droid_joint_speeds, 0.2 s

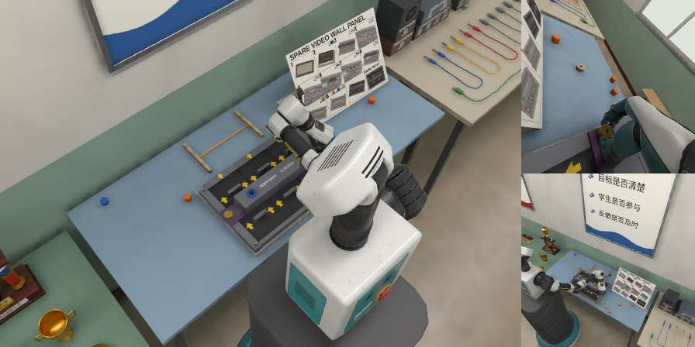R joints 33 14 52 -18 -108 125, 435 -453 56, 0 -1 -100, -73 -69 0, 17, tips 14 31 124, 24 62 125, 6 64 125, -10 43 56, -22 42 51. Torso joints 437. Base. Camera -202 369 1367, 43 -37 -82, -66 -75 -1

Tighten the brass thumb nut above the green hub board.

[0.01, 0.02, 0.00, 0.04, -0.02, 0.04, 0.98, 0.000, 0.000, 0.000, 0.000, 0.000, 0.000, 0.000, 0.000, 0.000, 0.000, 0.000, 0.000, 0.000, 0.000, 0.000, 0.000, 0.000, 0.000, 0.00]
